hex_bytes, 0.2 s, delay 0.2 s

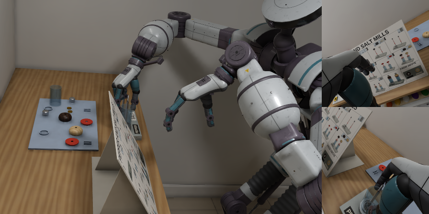R -47 694 1466, 13 98 -15, -76 0 -66, 28, tips 21 24 153, 22 89 155, 9 55 79. L 164 557 1125, 0 100 0, 95 0 31, 119, tips 22 14 152, 30 -130 154, 6 -130 154. Base. Camera 809, 6 42 91, 99 -13 0

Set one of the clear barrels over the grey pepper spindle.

800802804800800800E0A7E878980E7F3872819800800800800800800800800800000800800800800800800800800800800800800
